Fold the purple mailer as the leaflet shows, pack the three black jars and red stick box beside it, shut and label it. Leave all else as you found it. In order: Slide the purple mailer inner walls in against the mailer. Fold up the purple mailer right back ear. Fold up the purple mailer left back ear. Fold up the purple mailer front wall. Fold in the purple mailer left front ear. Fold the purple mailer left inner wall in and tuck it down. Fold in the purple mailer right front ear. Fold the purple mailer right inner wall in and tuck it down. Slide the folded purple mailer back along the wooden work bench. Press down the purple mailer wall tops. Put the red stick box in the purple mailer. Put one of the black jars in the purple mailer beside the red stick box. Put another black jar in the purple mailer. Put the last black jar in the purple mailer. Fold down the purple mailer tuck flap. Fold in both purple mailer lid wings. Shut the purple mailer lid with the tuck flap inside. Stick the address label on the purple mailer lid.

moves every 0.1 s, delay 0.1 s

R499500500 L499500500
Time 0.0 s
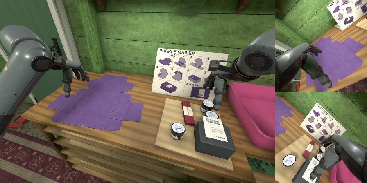C536 R564567334499600500523500597096t517487622i529606624m506607625r482607621e618554253 L436569355499600500476499403096t517513622i529394623m506393625r482393621e387583282 E513536

R499497500 L499498500
R499491500e500491500 L499492500e500491500
R499483500e500482500 L499483500e500482500
R499476500e500477500 L499476500e500476501
R499474499e500476501 L499474499e500476502
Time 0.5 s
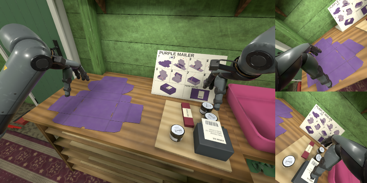C536 R564567334499600500523500597096t517487622i529606624m506607625r482607621e618555253 L436569355499600500476500403096t517513622i529394623m506393625r482393621e387584283 E513536

R499476500e500478500 L499477500e500477501
R499478501e500478500 L499478501e500478501
R498479501e500479500 L499480501e500479500
R498483500e501480498 L499484500e500482498
R499492500e501488497 L499492499e500489496
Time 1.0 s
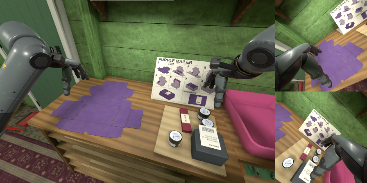C536 R564566334499600500523500597096t517487622i529606624m506607625r482607621e618554254 L436568355499600500476499403096t517513622i529394623m506393625r482393621e387583283 E513536

R499498500
R499500500
hold
L498500501
hold
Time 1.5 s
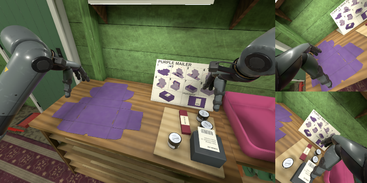C536 R564568334499600500523500597096t517487622i529606623m506607625r482607621e618554253 L436570355499600500476499403096t517513622i529394623m506393625r482393621e387584282 E513536

B500500497
B500500492
B500500484
B500500475
R500500500 L501500500 B500500468
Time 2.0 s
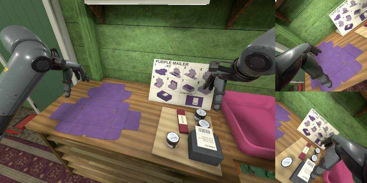C536 R564568334499600500523500597096t517487622i529606623m506607625r482607621e618554254 L436570355499600500476499403096t517513622i529394623m506393625r482393621e387584281 E513536

B500500461
R500500500 B500500456
B500500450
R500500499 B500500445
L500500501 B500500439
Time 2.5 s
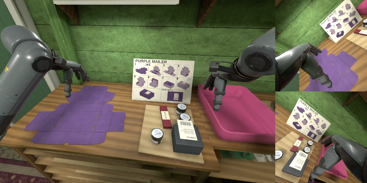C536 R564568334499600500523500597096t517487622i529606623m506607625r482607621e618554256 L436570355499600500476499403096t517513622i529394623m506393625r482393621e386584280 E513536

L500500500 B500500433
B500500430
B500500426
B500500421
B500500418
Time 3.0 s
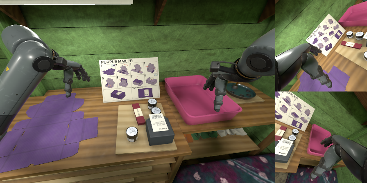C536 R564568333499600500523500597096t517487622i529606623m506607625r482607621e617554256 L436570355499600500476499403096t517513622i529394623m506393625r482393621e385583279 E513536

R499499499 L499500499 B500500417
B500500415
B500500414
L499500499 B500500412
B500500413
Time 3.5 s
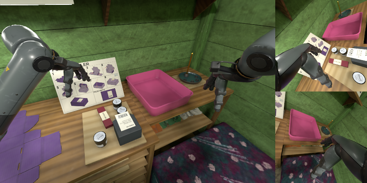C536 R564568333499600500523500597096t517487622i529606623m506607625r482607621e617554256 L436570355499600500476499403096t517513622i529394623m506393625r482393621e385583279 E513536

B500500414
B500500417
B500500418
B500500421
B500500424
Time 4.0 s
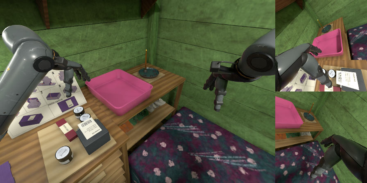C536 R564568333499600500523500597096t517487622i529606623m506607625r482607621e619554252 L437570355499600500476499403096t517513622i529394623m506393625r482393621e387583282 E513536

B500500429
B500500433
L497500499 B500500438
B500500443
B500500449
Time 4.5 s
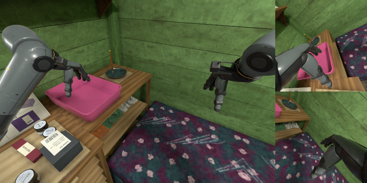C536 R564568333499600500523500597096t517487622i529606623m506607625r482607621e618554255 L436570355499600500476499403096t517513622i529394623m506393625r482393621e386583280 E513536

B500500455
L499500498 B500500462
R498500500 B500500469
B500500476
B500500482
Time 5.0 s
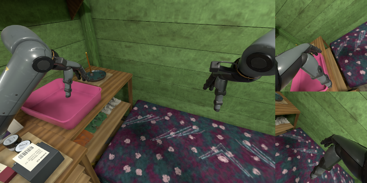C536 R564568333499600500523500597096t517487622i529606623m506607625r482607621e619554254 L436570355499600500476499403096t517513622i529394623m506393625r482393621e387583281 E513536

R499499499 L498500499 B500500490
B499500496
B494500500
B485500500
B474500501
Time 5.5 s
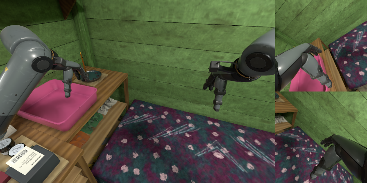C536 R564568333499600500523501597096t517487622i529606623m506607625r482607621e619554252 L436570354499600499476499403096t517513622i529394623m506393625r482393621e387583281 E513536

B465500500
B456500500
B449500500
B443500501
L498500498 B438500500
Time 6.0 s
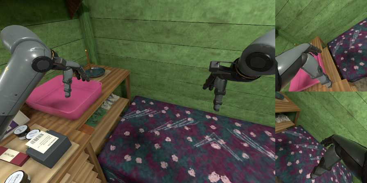C536 R564568334499600500523501597096t517487622i529606623m506607625r482607621e618554253 L436570355499600500476499403096t517513622i529394623m506393625r482393621e387583282 E513536

B433500500
B431500500
B431500500
B430500500
B432500500
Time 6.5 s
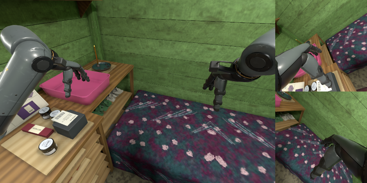C536 R564568334499600500523500597096t517487622i529606623m506607625r482607621e620554257 L436570355499600500476500403096t517513622i529394623m506393625r482393621e388584286 E513536

B435500500
B440500500
B447500500
B454500500
B462500500
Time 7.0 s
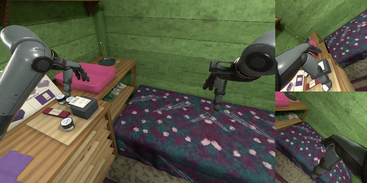C536 R564567334499600500523500597096t517487622i529606623m506607625r482607621e619554254 L436569355499600500476500403096t517513622i529394623m506393625r482393621e388584283 E513536

B471500500
B480500500
B491500500
B498500502
B501500508
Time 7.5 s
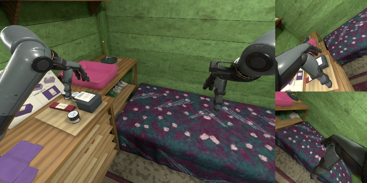C536 R564567334499600500523500597096t517487622i529606623m506607625r482607621e619554254 L436569355499600500476500403096t517513622i529394623m506393625r482393621e388584283 E513536

B501500517
B500500526
R497499499 L498499498 B499500533
L498500499 B500500539
L499501500 B500500545
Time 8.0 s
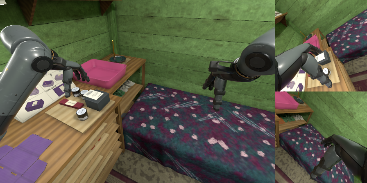C536 R564567334499600500523500597096t517487622i529606623m506607625r482607621e619554252 L436569355499600500476500403096t517513622i529394623m506393625r482393621e389584284 E513536

B500500551
L499500500 B500500557
B500500563
B500500569
R499500500 B500500573
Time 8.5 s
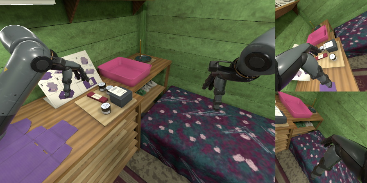C536 R564568334499600500523500597096t517487622i529606623m506607625r482607621e620554250 L436570354499600500476499403096t517513622i529394623m506393625r482393621e389584285 E513536

B500500576
B500500579
R499500499 B500500582
L499500499 B500500585
B500500586
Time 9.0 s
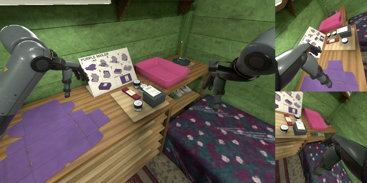C536 R563568334499600500523500597096t517487622i529606623m506607625r482607621e620554250 L436570354499600500476499403096t517513622i529394623m506393625r482393621e389584285 E513536

B500500586
B500500586
B500500585
B500500583
B500500581
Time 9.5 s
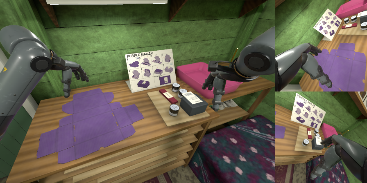C536 R563568334499600500523500597096t517487622i529606623m506607625r482607621e620554250 L435570354499600500476499403096t517513622i529394623m506393625r482393621e389584285 E513536

B500500578
B500500575
B500500570
L501500499 B500500565
B500500560
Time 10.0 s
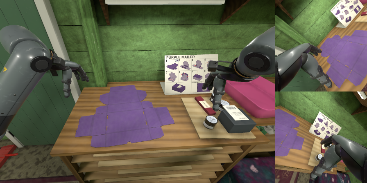C536 R563568334499600500523500597096t517487622i529606623m506607625r482607621e620554251 L435570354499600500476499403096t517513622i529394623m506393625r482393621e389584284 E513536

B500500553
R501501500 B500500546
L501500500 B500500540
B500500534
R501500499 L501500500 B500500526
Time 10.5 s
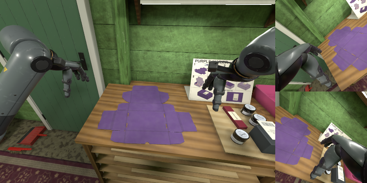C536 R564568334499600500523500597096t517487622i529606623m506607625r482607621e619554252 L436570354499600500476499403096t517513622i529394623m506393625r482393621e388584283 E513536

B500500518
L501500500 B500500511
R502500499 L502500500
hold
hold
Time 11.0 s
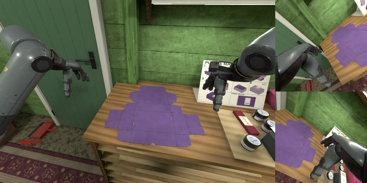C536 R564568334499600500523500597096t517487622i529606623m506607625r482607621e619554253 L436570354499600500476499403096t517513622i529394623m506393625r482393621e388584282 E513536

hold
hold
E496503
E479513
E458527
E445535
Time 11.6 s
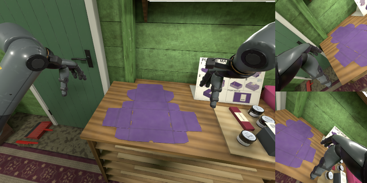C537 R562567335499600500521500598096t517487622i529606623m506607625r482607621e618553256 L433569353499600500478499402096t517513622i529394623m506393625r482393621e386583280 E512537

E454530
hold
hold
hold
hold
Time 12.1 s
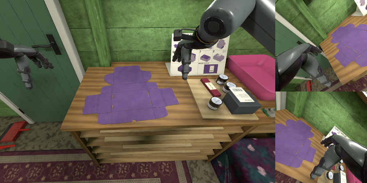C545 R539564348499600500501500600096t517487622i529606623m506607625r482607621e610551281 L409566339499600499498499400096t517513622i529394623m506393625r482393621e378580258 E500545

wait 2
R499500500
Lm500503500
Lm500519498r501513502
Lm500547484r504545493
Li500501500m500556461r505561469
Lm500540455r503548451
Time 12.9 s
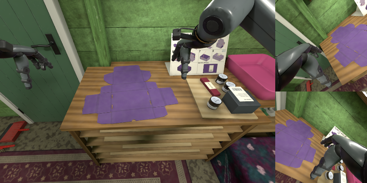C545 R538564348499600500501500600096t517487622i529606623m506607625r482607621e610551282 L409566339499600499499499400096t517513622i529394623m506406624r483401622e378580258 E500545

Lm500516468r501522455
hold
Lm500501496
Lr500500497
Rm500497500 Lm500500499
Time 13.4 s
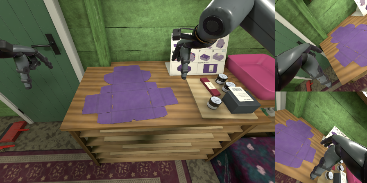C545 R538564348499600500501500600096t517487622i529606623m506607625r482607621e610551282 L409566339499600499499499400071t517513622i529395624m506456576r487460569e378580258 E500545

Rm500480498r501487501
Rm500453484r503461495
Ri500499500m500444461r505440469
Rm500460455r504449452
Rm500484468r501475453
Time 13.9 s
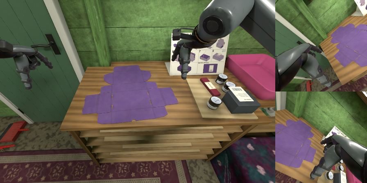C545 R538564348499600500501500600079t517487622i529606624m506560608r486565614e610551282 L409566339499600499499499400071t517513622i529395624m506456575r487460567e378580258 E500545

Rm500497486
Rr500500491
Rr500500498
R499501500500500501500
R496502500499500504500
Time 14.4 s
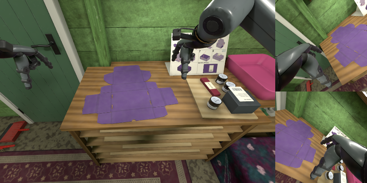C545 R538564348499600500501500600071t517487622i529605624m506544575r487540567e610551282 L409566339499600499499499400071t517513622i529395624m506456575r487460567e378580258 E500545

R490504501498500508500
R482505502496500513500e497505503
R475506503494501519500e498506502
R470505504492503525500e499510501
R466503505490505530500e497514502
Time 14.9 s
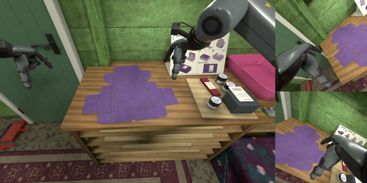C545 R530566348480598494501506600071t517487622i529605624m506544575r487540567e609553283 L409566339499600499499499400071t517513622i529395624m506456575r487460567e378580258 E500545

R463499506487507535500e495517503
R462493509484510540500e495520502
R465488515480514545500e495522501
R471482522476517549500e494525500
R482478532471520552500e494525499
